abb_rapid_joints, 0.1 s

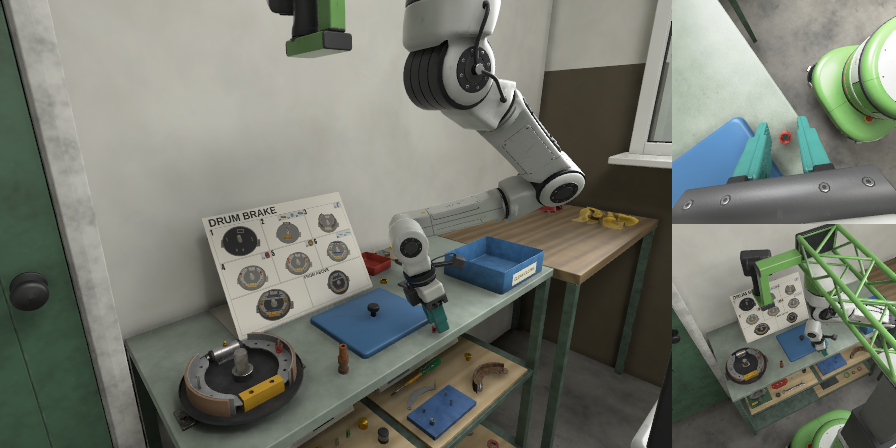R joints 104 61 -146 130 -155 96 165, 405 -111 827, -15 -33 -93, -91 41 0, 32. Torso joints 559. Base. Camera -78 554 1313, 76 -59 -29, -62 -78 -3
MoveAbsJ [103.8,61.3,-146.5,130.5,-155.3,96.2,165.0], vmax, fine, tool0;
g_MoveTo 32.4;
Set_torso [558.7];
Set_base [0.0,0.0,0.0];

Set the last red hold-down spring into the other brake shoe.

MoveAbsJ [103.8,61.3,-146.5,130.5,-155.4,96.1,165.1], vmax, fine, tool0;
g_MoveTo 0.4;
